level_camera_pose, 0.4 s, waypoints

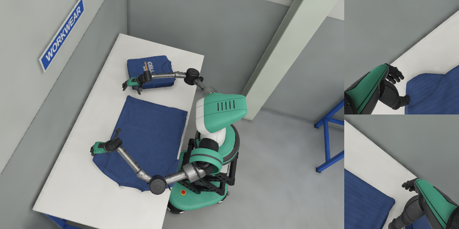R -84 1691 1212, 1 100 0, -97 0 25, 96, tips 15 -12 123, 21 105 124, 5 106 125, -12 107 122, -28 104 102. L -234 1677 731, 0 100 0, 97 0 -24, 46, tips 15 -17 124, 21 -77 126, 4 -77 126, -12 -78 121, -28 -80 109. Base. Camera 2623, 10 85 52, 99 -12 0
R479923553501600500403500525096t500500500i500500500m500500500r500500500l500500500 L441919433500600500597500476046t500500500i500500500m500500500r500500500l500500500 B500500500

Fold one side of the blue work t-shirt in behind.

R479922553500600500403500525096l500501500 L442919433500600500597500476046 B520500499
